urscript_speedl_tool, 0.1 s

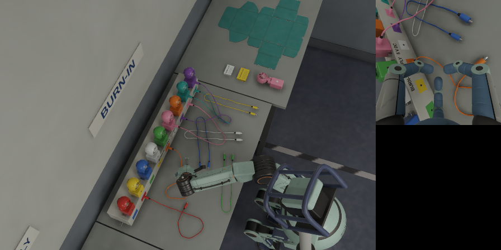R -84 1782 715, -3 76 65, -7 64 -76, 23, tips 0 -19 133, 17 10 132, -17 10 133. Base. Camera 1868, -4 88 47, 100 4 0

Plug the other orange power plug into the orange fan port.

speedl(in_tool([0.030, 0.051, -0.021, -0.03, 0.44, 0.61]), a=5)
rq_move(214)
set_thumb([0.000, 0.000, 0.000])
set_index([0.000, 0.000, 0.000])
set_middle([0.000, 0.000, 0.000])
set_base([0.000, 0.000, 0.00])
